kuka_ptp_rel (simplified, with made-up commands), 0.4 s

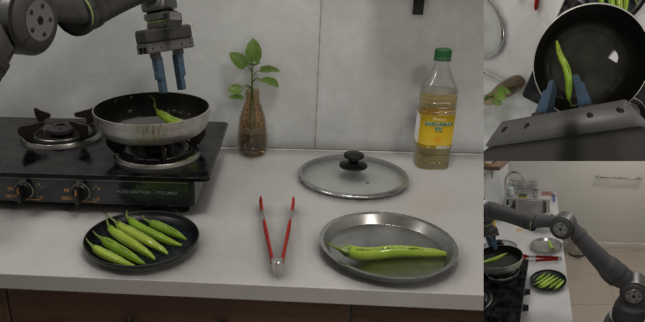R joints -26 58 24 -11 103 114, 685 279 1080, 0 -20 -98, -100 1 0, 35. Camera -9 -779 1405, 60 71 -37, 77 -64 0

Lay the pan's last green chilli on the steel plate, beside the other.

PTP_REL {A1 -0.21, A2 0.05, A3 6.92, A4 0.49, A5 -6.24, A6 4.47}
